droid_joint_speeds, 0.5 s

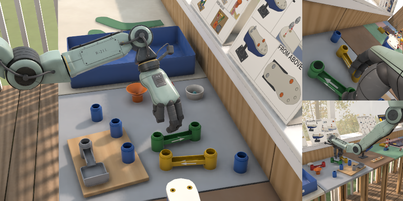R joints 9 40 61 -36 -94 76, 725 -218 97, 0 0 -100, 0 -100 0, 49, tips 20 22 148, 31 90 150, 8 91 150, -13 48 80. Torso joints 669. Base. Camera 213 -1124 857, 38 74 -55, 88 -47 -3

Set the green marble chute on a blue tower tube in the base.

[-0.02, 0.14, -0.32, -0.01, 0.02, 0.26, 0.57, 0.000, 0.000, 0.000, 0.000, 0.000, 0.000, 0.000, 0.000, 0.000, 0.000, 0.000, 0.000, 0.000, 0.000, 0.000, 0.000]
